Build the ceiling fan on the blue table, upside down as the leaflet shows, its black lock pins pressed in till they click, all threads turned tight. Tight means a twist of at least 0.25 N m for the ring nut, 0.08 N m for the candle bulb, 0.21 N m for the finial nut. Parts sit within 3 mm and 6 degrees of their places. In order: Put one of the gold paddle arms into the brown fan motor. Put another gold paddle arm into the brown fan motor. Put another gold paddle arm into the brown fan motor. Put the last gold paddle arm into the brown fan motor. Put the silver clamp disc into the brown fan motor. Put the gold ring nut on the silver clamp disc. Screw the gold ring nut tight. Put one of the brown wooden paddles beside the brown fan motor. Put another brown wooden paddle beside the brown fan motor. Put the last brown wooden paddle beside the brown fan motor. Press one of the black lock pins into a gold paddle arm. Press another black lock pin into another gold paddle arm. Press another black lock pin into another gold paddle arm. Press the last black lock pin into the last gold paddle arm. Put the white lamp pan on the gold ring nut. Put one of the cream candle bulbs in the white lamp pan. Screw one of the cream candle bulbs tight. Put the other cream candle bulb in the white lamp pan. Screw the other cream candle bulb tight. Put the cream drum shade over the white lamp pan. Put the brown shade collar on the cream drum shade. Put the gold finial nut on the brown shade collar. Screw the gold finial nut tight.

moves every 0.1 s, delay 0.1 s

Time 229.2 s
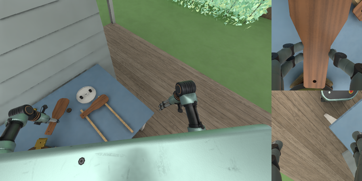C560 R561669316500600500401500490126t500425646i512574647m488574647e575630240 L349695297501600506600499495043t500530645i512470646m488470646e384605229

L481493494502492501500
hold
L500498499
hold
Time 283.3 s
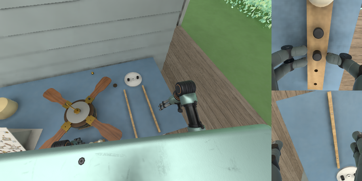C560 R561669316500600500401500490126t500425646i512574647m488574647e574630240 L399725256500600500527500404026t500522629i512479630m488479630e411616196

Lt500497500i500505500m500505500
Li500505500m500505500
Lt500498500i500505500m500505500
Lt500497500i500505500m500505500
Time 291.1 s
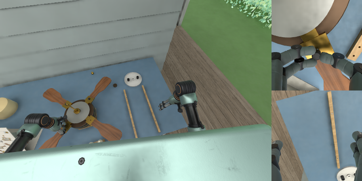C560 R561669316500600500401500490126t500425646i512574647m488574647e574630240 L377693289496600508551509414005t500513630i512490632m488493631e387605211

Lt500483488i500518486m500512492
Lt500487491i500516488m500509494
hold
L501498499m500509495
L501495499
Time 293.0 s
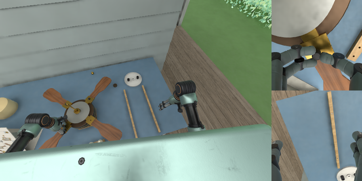C560 R561669316500600500401500490126t500425646i512574647m488574647e574630240 L377694289496600508551509415005t500513630i512490631m488493630e387606211

L500504499t500481487i500520485m500513493
L500498499i500520484m500513492
hold
hold
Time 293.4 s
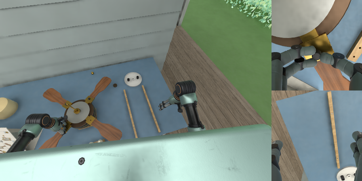C560 R561669316500600500401500490126t500425646i512574647m488574647e574630240 L377694289496600507551509415005t500513630i512490632m488494631e387605211

hold
hold
hold
L501500500
L501503500
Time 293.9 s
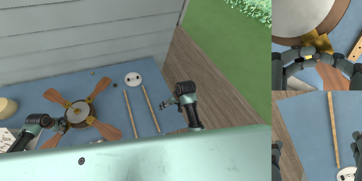C560 R561669316500600500401500490126t500425646i512574647m488574647e574630240 L377694289496600507551509415005t500513630i512490631m488494631e387606211

L500505499t500483488i500519485m500511493
L500506499t500481487i500520484m500512493
L500507499
hold
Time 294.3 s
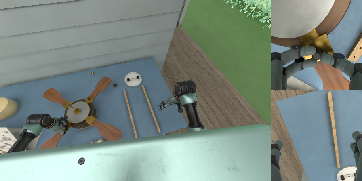C560 R561669316500600500401500490126t500425646i512574647m488574647e574630241 L377695289495600508551509415005t500513630i512490631m488494630e388607212

L500507499
L500506499
L500506499
L500507499
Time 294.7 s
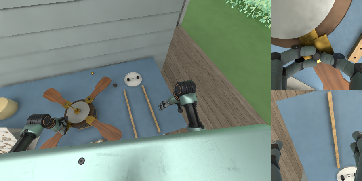C560 R561669316500600500401500490126t500425646i512574647m488574647e574630241 L377696289495600508551509415005t500513630i512490631m488494630e388607212

hold
L500508499
Lt500481486i500518489m500514490
hold
hold
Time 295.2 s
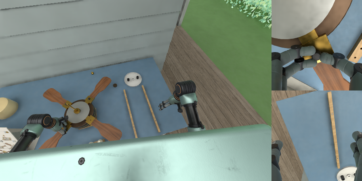C560 R561669317500600500401500490126t500425646i512574647m488574647e574630241 L377696289495600508551509415005t500513629i512490631m488494630e388608212

L500502500t500490494i500510495m500508496
L500502499t500500501i500501500m500501500
L500502499t500502500i500499500m500499500
L500500499t500503500i500497500m500497500
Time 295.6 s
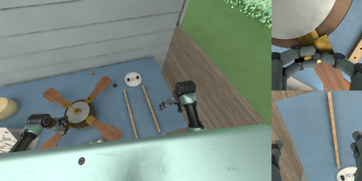C560 R561669316500600500401500490126t500425646i512574647m488574647e574630240 L377696289496600508551509415006t500515629i512490631m488493630e389607212

L501498499t500504500i500495500m500495500
L501494499t500508501i500490500m500488500
L502484498t500510501i500488500m500484501
L504475495499501500500t500507501m500488501
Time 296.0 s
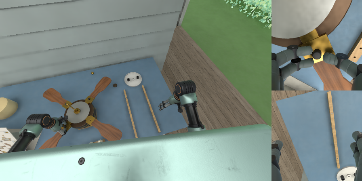C560 R561669316500600500401500490126t500425646i512574647m488574647e575630240 L378693289496600508552509415024t500522630i512481631m488483630e387605211

L517474483496507502500t500503500
L530480471493512503500t500500499
L538497463492510501500
L540513460493505498500
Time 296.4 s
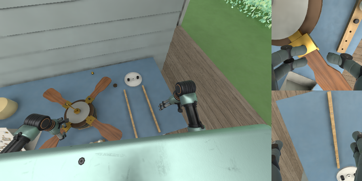C560 R561669316500600500401500490126t500425646i512574647m488574647e575630240 L388686278494600500540502408032t500525629i512476631m488476631e384599204

L538526460495500496500
L534534464498496495500
L530541469500493496500
L524541477502492498500
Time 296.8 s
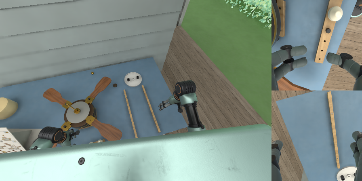C560 R561669316500600500401500490126t500425646i512574647m488574647e574630241 L403701262500600496544496410032t500525629i512476631m488476631e400608193

L519535485503493499500
L513525492503495500500
L507513497
L502504499
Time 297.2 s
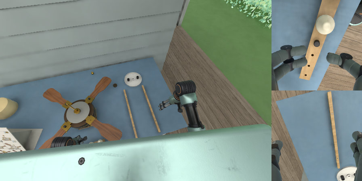C560 R561669316500600500401500490126t500425646i512574647m488574647e574630240 L409712258501600499551499414032t500525629i512476631m488476631e412613191

hold
hold
hold
hold
L500513499501500500500
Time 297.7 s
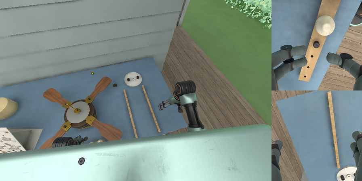C560 R561669316500600500401500490126t500425646i512574647m488574647e574630240 L409712258501600499551499414032t500525629i512476631m488476631e412613191

L500526499
L500529500
L501525500
L501514500
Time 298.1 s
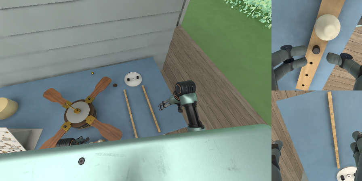C560 R561669316500600500401500490126t500425646i512574647m488574647e574630240 L409723258501600500551500414032t500525629i512476631m488476631e418618195

L500504500
L500500499
hold
Lt500495500i500505499m500504500
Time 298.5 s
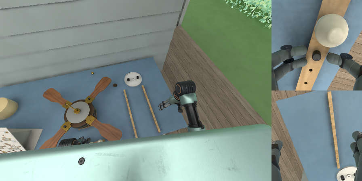C560 R561669316500600500401500490126t500425646i512574647m488574647e574630240 L409725258501600500551500414032t500525629i512476631m488476631e418618196

L500499499500500501500t500494500m500505500
Li500505500m500505500
L500500499t500497500i500505500m500505500
Li500505500m500505500
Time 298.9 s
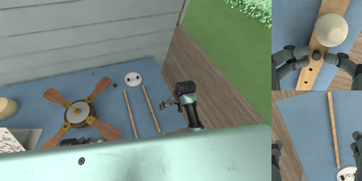C560 R561669316500600500401500490126t500425646i512574647m488574647e574630240 L409725258500600500551500414021t500519629i512481631m488482631e418618196

Lt500498500i500505500m500505500
Lt500497500i500505500m500505500
Lt500496500i500505500m500505500
Lt500496500i500505500m500505500
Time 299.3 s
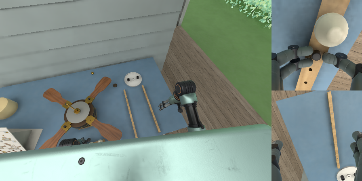C560 R561669316500600500401500490126t500425646i512574647m488574647e574630240 L409725258500600500551500414012t500516630i512487631m488488631e418618196

Lt500496500i500505500m500505500
Lt500499500i500505500m500505500
Lt500500499i500501499m500501499
Lt500497498i500502498m500502498
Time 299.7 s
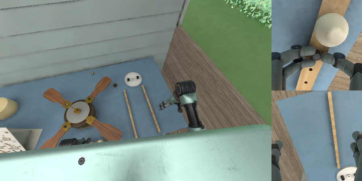C560 R561669316500600500401500490126t500425646i512574647m488574647e574630240 L409725258500600500551500414007t500515630i512490631m488491631e418618196

Lt500494496i500503497m500503497
Lt500493496i500505497m500504497
hold
Li500506497m500505498
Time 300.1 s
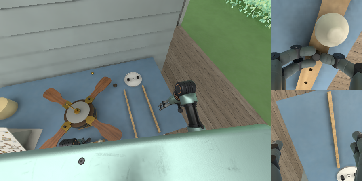C560 R561669316500600500401500490126t500425646i512574647m488574647e574630240 L409725258500600500551500414006t500513629i512490631m488491630e418618196

Lt500494498
L500498499
L500496499
L500494499t500497498i500505497m500504498
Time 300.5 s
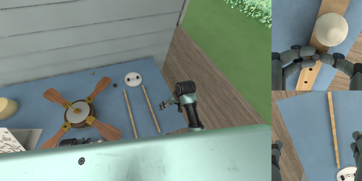C560 R561669316500600500401500490126t500425646i512574647m488574647e574630240 L409725258500600500551500414006t500513629i512490631m488491631e418618195

L501492499
L501484499
L500476499
L501470501500501501500
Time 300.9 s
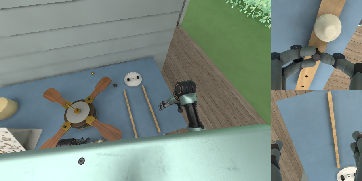C560 R561669316500600500401500490126t500425646i512574647m488574647e574630240 L409718258500600500551500414006t500514629i512490631m488492631e415615192

L502467504499504501500
L505462511497508502500
L508458519496512503500t500495498i500506497
L511459531497513503500m500505498
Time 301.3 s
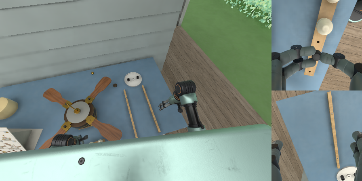C560 R561669316500600500401500490126t500425646i512574647m488574647e574630241 L411702263496600497541499409006t500514629i512490631m488492631e412613191

L513464540500512502500t500494497m500505497
L513470547503511501500
L511477551505509500500t500495498m500504498
L511487551506507498500t500496498i500505497m500503498
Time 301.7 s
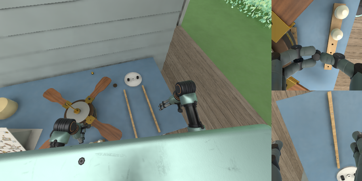C560 R561669316500600500401500490126t500425646i512574647m488574647e574630240 L416688283494600501525503403006t500514629i512490631m488492631e418622203

L511497546505506497500
L509501537503504498500
L506502526502503499500
L504501513
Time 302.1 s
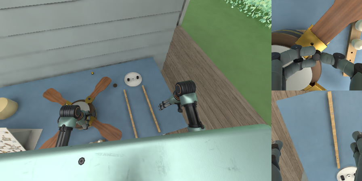C561 R561669316500600500401500490126t500425646i512574647m488574647e574630240 L420688299498600506519507402006t500514629i512490631m488492631e425627216

L501499503
L500499499501500500500
hold
hold
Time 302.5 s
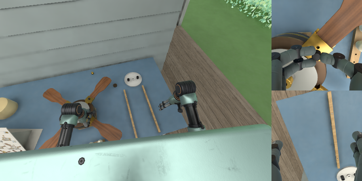C560 R561669316500600500401500490126t500425646i512574647m488574647e574630240 L420688301498600507518508402006t500514629i512490631m488492631e425628217

L500499499
hold
hold
L499499498
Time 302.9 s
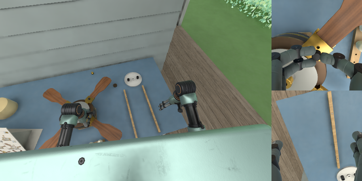C561 R561669316500600500401500490126t500425646i512574647m488574647e574630240 L420688300498600507518508402006t500514629i512490631m488492631e425628217

hold
hold
hold
L500501499t500493497i500508495m500506496
L500503499t500488494i500512493m500510494
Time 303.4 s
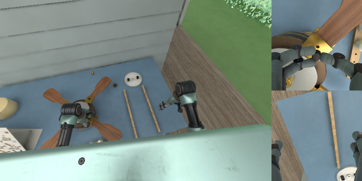C560 R561669316500600500401500490126t500425646i512574647m488574647e574630240 L420688300498600507518508402006t500514629i512490631m488492631e425628217

L500504499t500487493i500513492m500511493
L500505499t500487492m500512493
L500505499501499499500i500514491
L500505499
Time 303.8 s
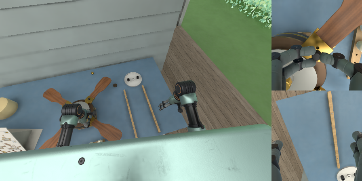C560 R561669316500600500401500490126t500425646i512574647m488574647e574630240 L420691300498600508518508402006t500513629i512490631m488492631e425628216

L500505499500500500500
L500504499
L500502499
L500502499
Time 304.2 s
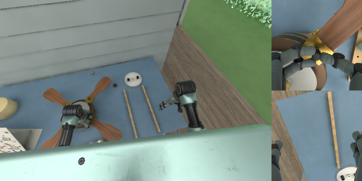C560 R561669316500600500401500490126t500425646i512574647m488574647e574630240 L420693300499600508519508402006t500513629i512490631m488492631e425628217

L501502499
L500502499
L500503499t500485491i500515490m500513492
L500503499t500483490i500517489m500514491
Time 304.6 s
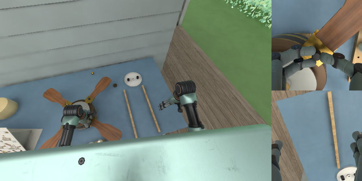C560 R561669316500600500401500490126t500425646i512574647m488574647e574630240 L419694300499600508519508402006t500513629i512490631m488492631e426628217

L500504499t500481488i500518488m500516489
L500498500
hold
L500498500i500519487
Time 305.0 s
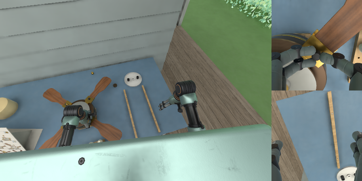C560 R561669316500600500401500490126t500425646i512574647m488574647e574630240 L420694300499600507519508402005t500513630i512490631m488492631e426628217

hold
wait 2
L500500500t500485490i500516489m500514491
L500503500m500513491
L500505499t500483489i500517488m500515490
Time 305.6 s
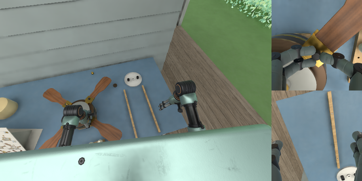C560 R561669316500600500401500490126t500425646i512574647m488574647e574630240 L420694300499600508519508402005t500513630i512490631m488492631e426628217

L500507499t500482488i500519487m500516489
L500507500
L500507500
L500508499
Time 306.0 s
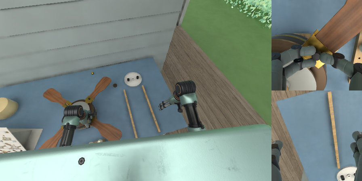C560 R561669317500600500401500490126t500425646i512574647m488574647e574630241 L419695301498600508519508402005t500513629i512490631m488492631e426628218

L500507499
L500506499
L500508499
hold
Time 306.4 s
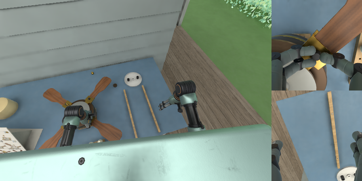C560 R561669316500600500401500490126t500425646i512574647m488574647e574630241 L419696301498600508519508402005t500513629i512490631m488492631e426628218

L500509499t500481486i500517489
hold
hold
L499502500t500484490i500514492m500513492
L500503499t500493497i500506498m500505498
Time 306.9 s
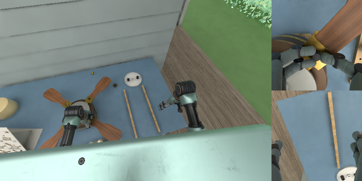C560 R561669316500600500401500490126t500425646i512574647m488574647e574630241 L419696301498600508519508402005t500514629i512490631m488492630e426628218

L500502499t500501500i500499500m500499500
L500501499t500502500i500498500m500498500
L500499499t500504500i500496500m500496500
L500495499t500504500i500495500m500495500
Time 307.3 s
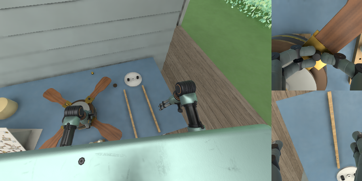C560 R561669316500600500401500490126t500425646i512574647m488574647e574630240 L420696301499600508519508402010t500516629i512489631m488491630e426628217

L500487498t500511500i500488500m500486500
L501479497t500508500i500489500m500487500
L501477496t500505501
L500479497t500501500
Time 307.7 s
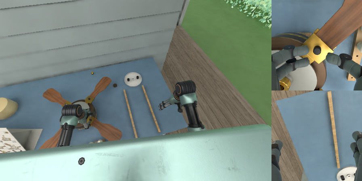C560 R561669316500600500401500490126t500425646i512574647m488574647e574630240 L420689300498600508519508402031t500525629i512477631m488478630e424627216

L500487498
hold
hold
hold
Lt500502503i500498502m500498502
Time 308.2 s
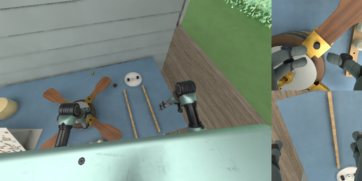C560 R561669316500600500401500490126t500425646i512574647m488574647e574630240 L420686300499600508519508402032t500525629i512476631m488476630e423627215

Lt500511511i500488511m500488511
Lt500529517i500470516m500470517
Lt500539513i500462513m500462513
Lt500533505i500468505m500468505
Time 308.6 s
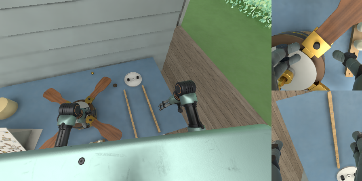C560 R561669316500600500401500490126t500425646i512574647m488574647e574630240 L420686300499600508519508402088t500553646i512448647m488448647e423627216

Lt500522499
Li500489499m500489499
Lt500505499i500494499m500494499
hold
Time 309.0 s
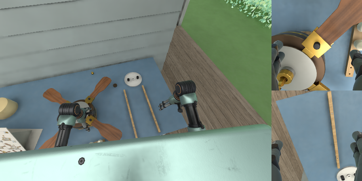C560 R561669316500600500401500490126t500425646i512574647m488574647e574630240 L420686300499600508519508402126t500574645i512427647m488427647e423627216

Lt500499500i500501500m500501500
L500496502500505500500t500488500i500509500m500509500
L501491506500512499500t500488500i500512500m500512500
L502485512499520498500t500489500i500511500m500511500
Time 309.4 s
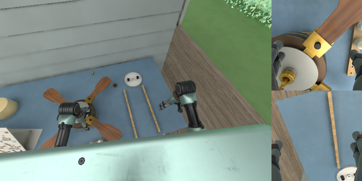C560 R561669316500600500401500490126t500425646i512574647m488574647e574630240 L420684301500600508511508401113t500565646i512435647m488435647e422627217

L502480518499527498500t500493499i500510499m500510499
L502478523501532498500t500494500i500511500m500511500
L502479527502534497500t500495500i500511500m500511500
L500481532504535497500t500494500i500512500m500512500
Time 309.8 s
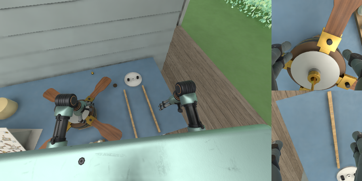C560 R561669316500600500401500490126t500425646i512574647m488574647e574630240 L421675311507600507465509407092t500557646i512448647m488448647e420628228

L498485536506534496500t500493500i500511500m500511500
L493487537508534497500t500492500i500511500m500511500
L488487537509535499500t500492500i500512500m500512500
L480487532509535502500t500491500i500511500m500511500
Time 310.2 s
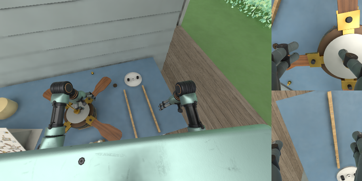C561 R561669316500600500401500490126t500425646i512574647m488574647e574630240 L418669327515598511424519438069t500548646i512462647m488462647e415625242

L473488526508535504500t500491500i500505500m500505500
L465490518507534507500t500491500i500504500m500504500
L456491513505535509500t500493500i500501500m500501500
L450492508503533509500t500492498i500509498m500509498
